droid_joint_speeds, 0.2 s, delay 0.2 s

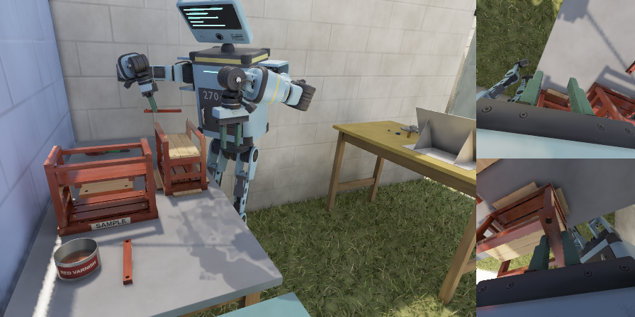R joints 96 51 -75 117 108 -95 -62, 351 -186 1119, -17 20 -97, -75 -66 0, 21. L joints 93 46 -72 79 83 -104 95, 529 340 1105, 0 1 -100, 90 -45 -1, 42. Torso joints 514. Base. Camera 1276 792 1402, -81 -45 -37, -50 86 4

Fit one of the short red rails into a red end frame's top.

[-0.12, -0.05, -0.06, 0.08, -0.13, 0.08, -0.04, 1.00, 0.00, 0.00, 0.00, 0.00, 0.00, 0.00, 0.00, 0.62, 0.001, 0.000, 0.000, 0.00]
